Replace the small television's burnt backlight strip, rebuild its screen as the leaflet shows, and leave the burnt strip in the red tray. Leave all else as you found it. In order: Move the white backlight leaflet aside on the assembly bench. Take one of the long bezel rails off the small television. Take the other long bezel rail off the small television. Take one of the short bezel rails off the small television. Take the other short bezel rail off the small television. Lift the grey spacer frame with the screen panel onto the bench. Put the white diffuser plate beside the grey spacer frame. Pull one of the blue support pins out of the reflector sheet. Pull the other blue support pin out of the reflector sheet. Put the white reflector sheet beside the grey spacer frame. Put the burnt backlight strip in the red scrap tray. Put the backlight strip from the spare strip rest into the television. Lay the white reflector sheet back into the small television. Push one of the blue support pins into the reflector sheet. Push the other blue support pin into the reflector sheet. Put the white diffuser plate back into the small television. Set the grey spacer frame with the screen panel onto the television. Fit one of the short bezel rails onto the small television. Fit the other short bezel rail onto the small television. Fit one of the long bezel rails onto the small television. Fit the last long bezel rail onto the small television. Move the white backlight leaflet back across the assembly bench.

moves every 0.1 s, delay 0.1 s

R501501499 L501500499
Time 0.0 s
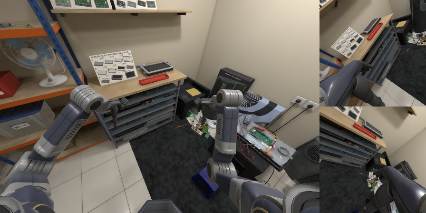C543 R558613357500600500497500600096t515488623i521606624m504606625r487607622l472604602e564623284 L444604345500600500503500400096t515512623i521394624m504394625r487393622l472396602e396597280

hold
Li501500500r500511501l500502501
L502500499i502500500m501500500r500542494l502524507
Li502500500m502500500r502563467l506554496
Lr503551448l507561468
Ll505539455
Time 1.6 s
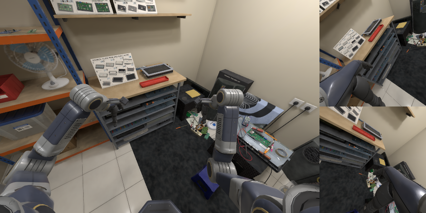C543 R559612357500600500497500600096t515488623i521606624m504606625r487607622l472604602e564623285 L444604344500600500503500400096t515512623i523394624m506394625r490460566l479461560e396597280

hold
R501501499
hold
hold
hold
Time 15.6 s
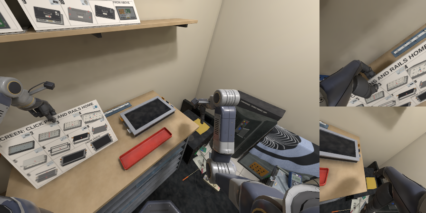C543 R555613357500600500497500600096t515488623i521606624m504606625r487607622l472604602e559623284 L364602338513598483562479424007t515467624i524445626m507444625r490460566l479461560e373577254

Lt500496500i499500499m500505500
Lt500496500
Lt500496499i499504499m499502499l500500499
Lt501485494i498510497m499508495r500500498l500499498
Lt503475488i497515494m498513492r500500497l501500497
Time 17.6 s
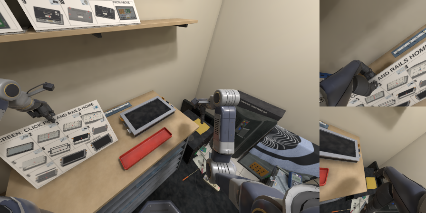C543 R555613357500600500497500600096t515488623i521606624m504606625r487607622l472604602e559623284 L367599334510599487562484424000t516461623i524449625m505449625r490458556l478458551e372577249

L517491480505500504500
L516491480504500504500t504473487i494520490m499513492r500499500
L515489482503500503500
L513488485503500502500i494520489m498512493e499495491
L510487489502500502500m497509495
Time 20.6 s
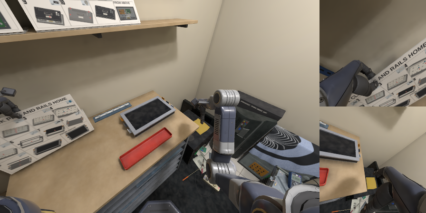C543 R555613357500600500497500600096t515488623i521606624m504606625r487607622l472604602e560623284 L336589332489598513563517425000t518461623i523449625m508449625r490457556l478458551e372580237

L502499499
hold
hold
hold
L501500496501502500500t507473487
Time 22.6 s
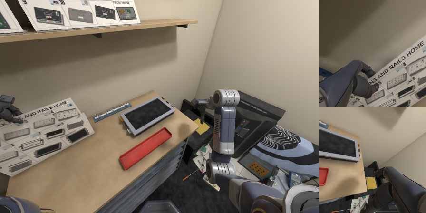C543 R555613357500600500497500600096t515488623i521606624m504606625r487607622l472604602e559623284 L335594330490598514559518421012t518468624i524440626m508441625r490458558l478459552e373584234

Lr500500504l500501504
L501500499t499499500r500500503
L499501503499500500500i500501500r500500502l500500502
L497502508r500500502
L494503514498499499500r500500502l501500502
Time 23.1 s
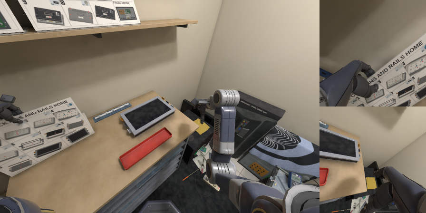C543 R555613357500600500497500600096t515488623i521606624m504606625r487607622l472604602e559623284 L335594332490599513559517421014t515467624i524438625m507439626r490459564l478460558e373584235

L491504518497499498500i500502500
L490504521497500498500r500501501
L490504521497499498500r500501501e498485526
L490505518497499497500e499484526
L490506516496500497500
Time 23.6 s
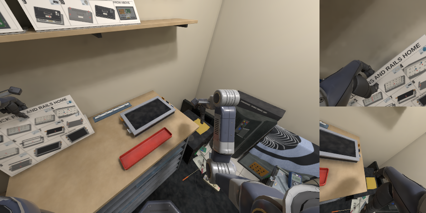C543 R555613357500600500497500600096t515488623i521606624m504606625r487607622l472604602e560623284 L329596342494600507561509421013t515467624i524439626m507439626r490460566l479460559e372578247

L490507514495500497500
L490507513495500496500
L490507513495500496500
L490507512495500497500
L493505509496500498500
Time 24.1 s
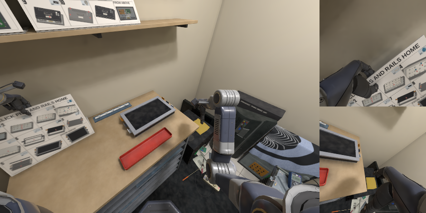C543 R555613357500600500497500600096t515488623i521606624m504606625r487607622l472604602e560623284 L323601350502600498561497420013t515467624i524439626m507439626r490460566l479460559e374571262

L496503506498499499500
hold
L501499499500500500500
hold
hold
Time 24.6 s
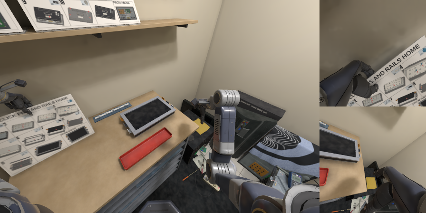C543 R555613357500600500497500600096t515488623i521606624m504606625r487607622l472604602e560623284 L321602352504600494561493421013t515467624i524439626m507439626r490460566l479460559e377567271

L502499499501500501500t500505500i500497499m499496500
L502497498502500502500t500513500i501487499m499488500
L501494497504500503500t500518500i501481499m500483500
L501492497505500504500i500483500
L502490498506500504500i499492501
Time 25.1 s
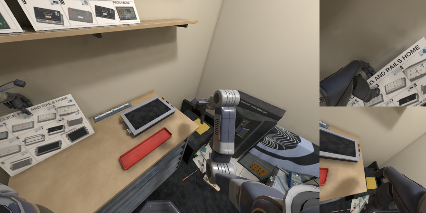C543 R555613357500600500497500600096t515488623i521606624m504606625r487607622l472604602e559623284 L321600352501600499561498421042t515481624i525424625m506425626r490460566l479460559e376568268

L503490498506500504500i499499501
L502490498506500505500
L503490497506500505500
L504491495506500504500
L506492492506500504500e496506482
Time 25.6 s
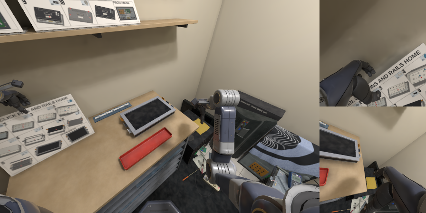C543 R555613357500600500497500600096t515488623i521606624m504606625r487607622l472604602e559623284 L322595352492599510561512421050t515486624i524420626m507421626r490460566l479460559e374572260

L512494485504500503500e496507476
L518496478502500502500
L523498471
L526500467
L527500465
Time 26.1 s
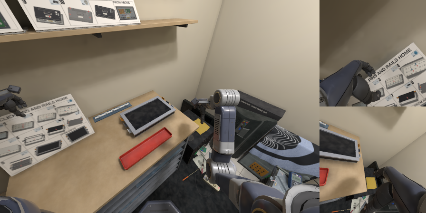C543 R555613357500600500497500600096t515488623i521606624m504606625r487607622l472604602e560623284 L330592342488598515560520422050t515486624i524420626m507421626r490460566l479460559e372578246

L527501466e503510468
L525501467e504508470
L523501470e505507475
L518501478
L512501486
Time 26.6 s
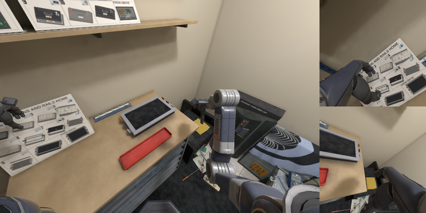C543 R555613357500600500497500600096t515488623i521606624m504606625r487607622l472604602e559623285 L342592325487598515560520422050t515486624i524421626m507421626r490460566l479460559e374585229

L506501493
L502500497
hold
hold
hold
R504500497 L508500499500501500500
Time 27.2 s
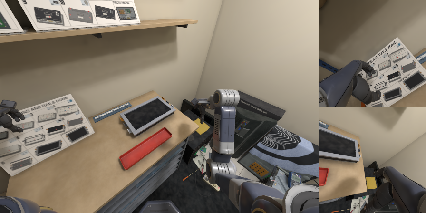C543 R555613357500600500497500600096t515488623i521606624m504606625r487607622l472604602e559623284 L344592323488598515560519422050t515486624i524420626m507421626r490460566l479460559e375586226

R507500496 L518500501501502500500
R512499493501501500500 L532501502501504500500
R516498491502502500500 L544502503500505500500e500501501
R519497490502502500500 L551502503500505500500e499500504
R520498489501502500500 L553501504500506500500e499501509
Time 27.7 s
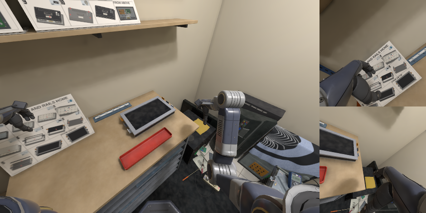C543 R559612355500600501498499600096t515488623i521606624m504606625r487607622l472604602e561624283 L357593324489598516556519419050t515486624i524420626m507421626r490460566l479460559e376587226

R519498489501502500500 L554502504500506500500e498499511
R519497489501502500500 L554502504500506500500
R519497489501502500500 L554502504500506500500
R520497489502502500500 L554502504500506500500e496496523
R520498489502502500500 L553502504500506499500e496493526
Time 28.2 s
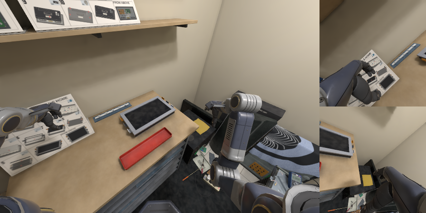C543 R569610350500600504502496600096t515488623i521606624m504606625r487607622l472604602e563625281 L386593327490598518547520414050t515486624i524420626m507421626r490460566l479460559e375588232

R520498489501502500500 L553502504500507499500e497492531
R520497489501502500500 L554502504500507500500e498492536
R519497489501502500500 L554502503500506500500e501490542
R519498489501502500500 L553502503500506500500e504489546
R520498489502502500500 L553502503500506500500e508489550
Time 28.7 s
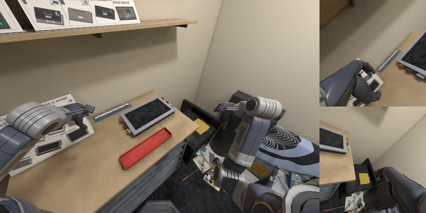C543 R580609344501600507506493600096t515488623i521606624m504606625r487607622l472604602e566625279 L415594329492598519536520409050t515486624i524420626m507421626r490460566l479460559e374584250

R520497489502502500500 L553502502500506500500e513489552
R520497488501502500500 L553502502500506500500e518489553
R520497488501502500500 L554502502500507500500e521480552
R520497489502502500500 L554502502500507500500e522470549
R520497489502502500500 L553502502500506499500e528464546
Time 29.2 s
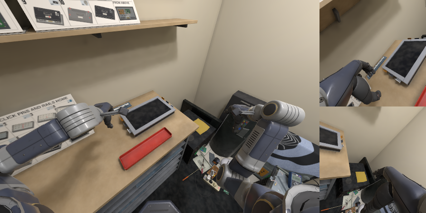C543 R590607338501600509510491599096t515488623i521606624m504606625r487607622l472604602e569625277 L444595331494598520525521406050t515486624i524420626m507421626r490460566l479460559e382577277

R519497488501502500500 L553502501500506499500e533464543
R520497488501502500500 L553502501500507500500e537469539
R520497489502502500500 L552502501500507500500e541481535
R519497488502502499500 L552502500501506499500e546492532
R519498488501502499500 L552502500501506499500e547498528
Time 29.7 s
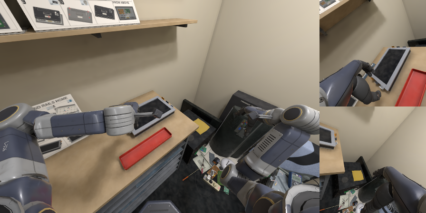C543 R601605333501599513513487598096t515488623i521606624m504606625r487607622l472604602e573624276 L472595332496598521514521403050t515486624i524420626m507421626r490460566l479460559e400561300

R519497488501502500500 L552502500500507500500e546498523
R520497488502503500500 L552502500500507500500e546498519
R520497488e511497502 L552501500501507499500e546497515
R519497488501502500500 L552502499501507499500e546496510
R519497488502502500500 L552502499500507500500e544499508
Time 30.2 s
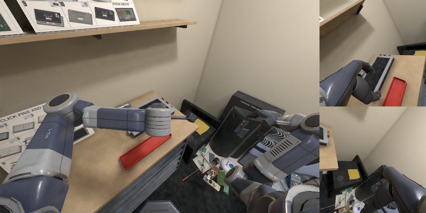C543 R612604327503599515517485597096t515488623i521606624m504606625r487607622l472604602e577624275 L502597333499598521502521402050t515486624i524420626m507421626r490460566l479460559e426560312

R520495488502502499500e509494498 L552501499500506499500e544498505
R520496487502502499500 L551502498501506499500e544497501
R519498487501503500500 L551503498501507499500e541501499
R520496488501503499500 L552501499501507499500e542499496
R519496488502502499500 L551502498501507500500e540500494
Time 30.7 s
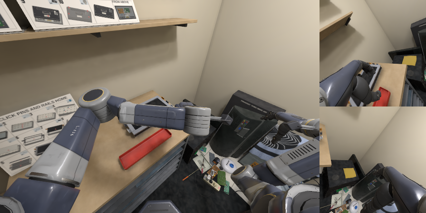C543 R623601321503598518521482596096t515488623i521606624m504606625r487607622l472604602e582621274 L531597333502598522490522403050t515486624i524420626m507421626r490460566l479460559e450559314

R519497488502502499500 L551502498501507499500e541505491
R520496488502502499500 L551502498500507499500
R519497488501502500500 L549503498500507499500
R517496489501502500500 L545501498501506499500
R512497492501502499500 L533501499501504499500
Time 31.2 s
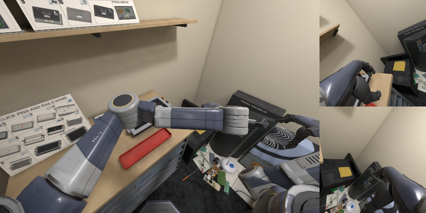C543 R634598315505598521525479594096t515488623i521606624m504606625r487607622l472604602e588618273 L559597332504598521478522405050t515486624i524420626m507421626r490460566l479460559e473560309

R507498494 L520501499501503499500
R502499497 L508501499
hold
hold
hold
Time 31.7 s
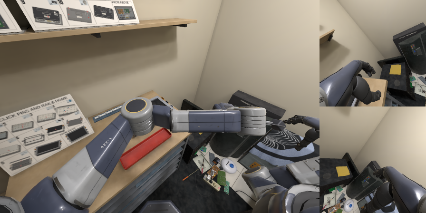C543 R638598313506598521526478594096t515488623i521606624m504606625r487607622l472604602e590617273 L570598332506597522474523406050t515486624i524420626m507421626r490460566l479460559e481561305

hold
hold
R499501498 L498501499
R498501497 L496501499
hold
hold
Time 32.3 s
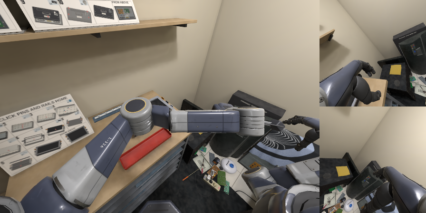C543 R638598313506598521526478594096t515488623i521606624m504606625r487607622l472604602e589617273 L569598332506597522474523406050t515486624i524420626m507421626r490460566l479460559e480561305

L499500499
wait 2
R499498499
R501495500501500498500e505498494
R503492500502501497500e509498487
R504491499502501496500e512498483
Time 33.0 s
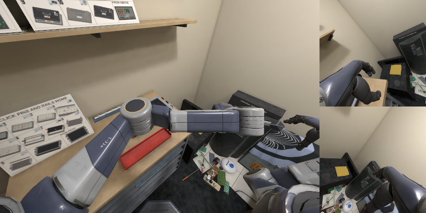C543 R639597313508597522526477594096t515488623i521606624m504606625r487607622l472604602e590617272 L569598332506597522474523406050t515486624i524420626m507421626r490460566l479460559e480561305

R504490500501500496500e515497480
R503490501501500496500e516496476
R501494500e515497472
R499498499e514497469
R497502499500499500500e512496468
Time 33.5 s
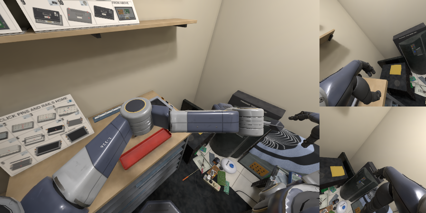C543 R641592314514596523525474593096t515488623i521606624m504606625r487607622l472604602e597616259 L569598332506597522474523406050t515486624i524420626m507421626r490460566l479460559e480561305

R496506499500499501500e510496469
R495509498499500503500e508496471
R494511497499500504500e506496474
R495510496499500504500e503497478
R496508496500500504500e502497484
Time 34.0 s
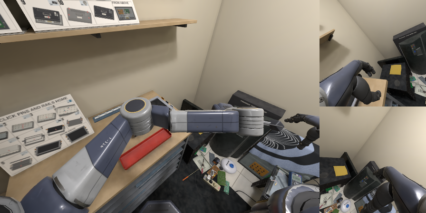C543 R639596313509597521526477594096t515488623i521606624m504606625r487607622l472604602e602615243 L569598332506597522474523406050t515486624i524420626m507421626r490460566l479460559e480561305

R497506497e502498491
Re501499496
R498501499
R498500499500500500500
hold
hold
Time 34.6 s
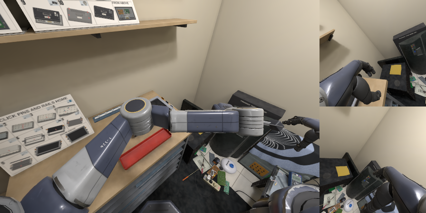C543 R638599313506598521527478594096t515488623i521606624m504606625r487607622l472604602e602615238 L569598332506597522474523406050t515486624i524420626m507421626r490460566l479460559e480561305

Re505494493
Re508489483
Re510485477
Re510483476
Re509482477
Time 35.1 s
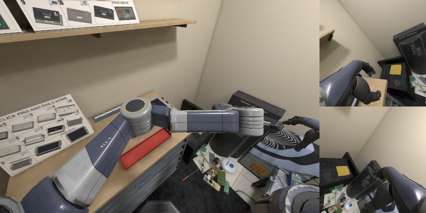C543 R638598313506598521527478594096t515488623i521606624m504606625r487607622l472604602e604611231 L569598332506597522474523406050t515486624i524420626m507421626r490460566l479460559e480561305

Re508483480
R499500499
hold
hold
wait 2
R499501499 L499502499
